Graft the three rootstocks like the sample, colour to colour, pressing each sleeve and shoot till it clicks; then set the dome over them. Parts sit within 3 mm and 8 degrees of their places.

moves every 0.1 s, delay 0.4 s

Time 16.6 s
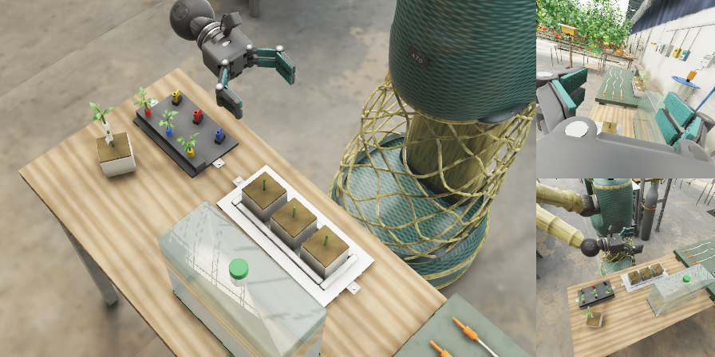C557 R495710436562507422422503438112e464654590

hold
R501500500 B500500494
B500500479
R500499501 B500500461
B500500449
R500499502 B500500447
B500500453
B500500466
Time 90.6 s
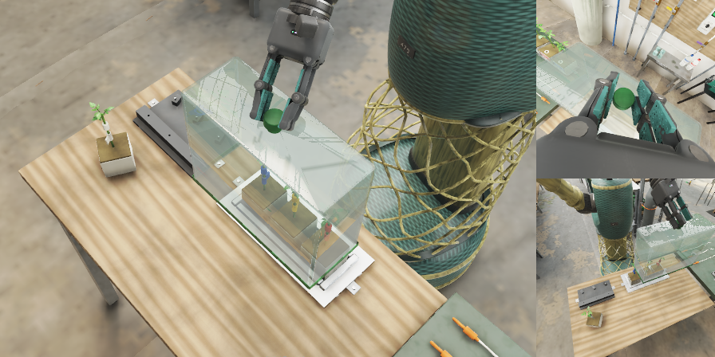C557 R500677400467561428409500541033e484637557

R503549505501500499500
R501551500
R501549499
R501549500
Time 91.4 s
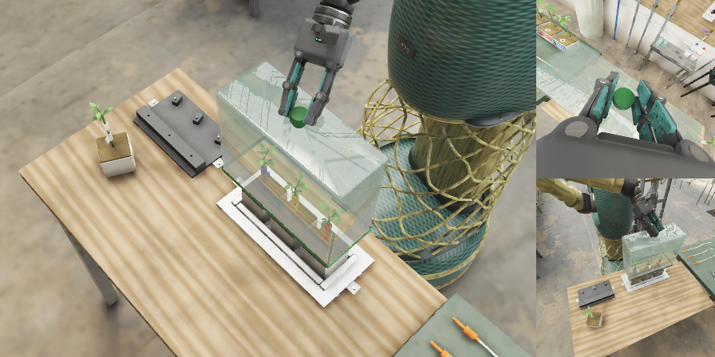C557 R509704419466560428409500542033e479640566

R501522500
R501511501
hold
hold
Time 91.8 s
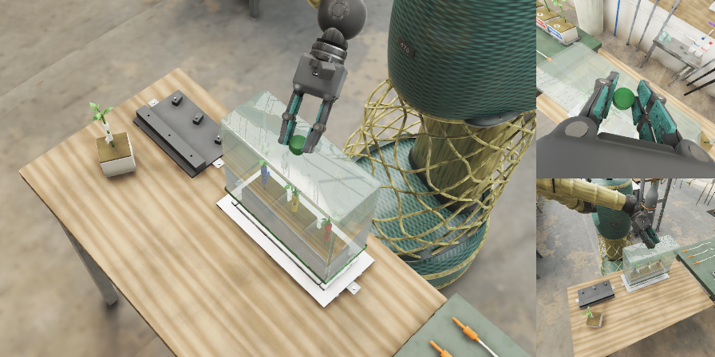C557 R509724419466560428409500542033e473649559

hold
hold
R500499500
R500501500
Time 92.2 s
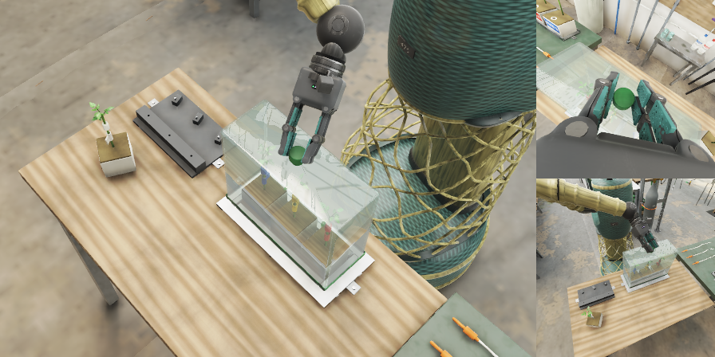C557 R509730419466561428409500542033e471652557

R500506499
R500510498
R500510498
R501510500
R501510500
R500508500
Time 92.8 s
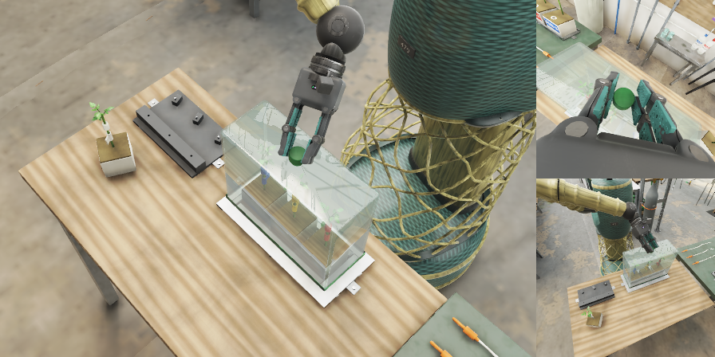C557 R509731419466561428409500542033e471653556

R500503500
hold
hold
hold
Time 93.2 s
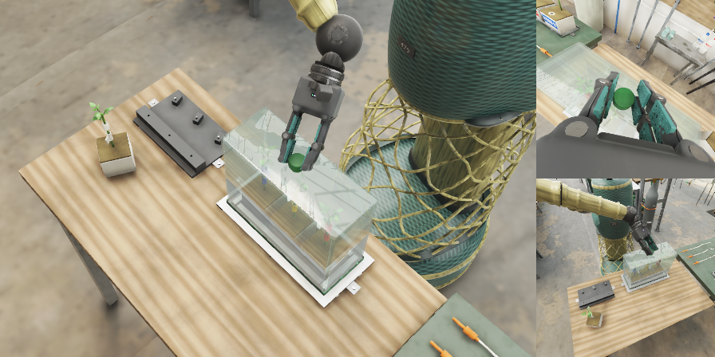C557 R509736418466561428409500542033e469656554

R500501500500500500529
R500500500
hold
hold
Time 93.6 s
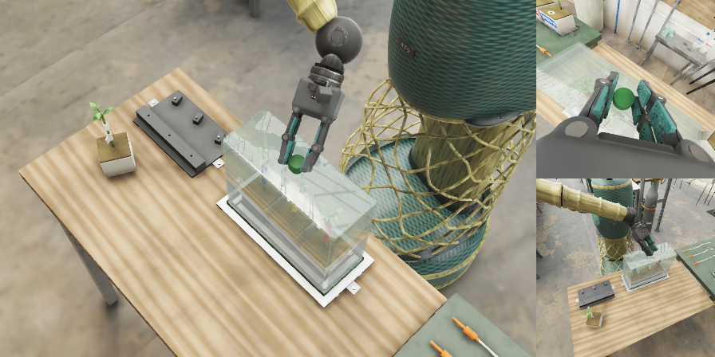C557 R509737418466561428409500542033e469656554

hold
hold
hold
R506489512500500500540
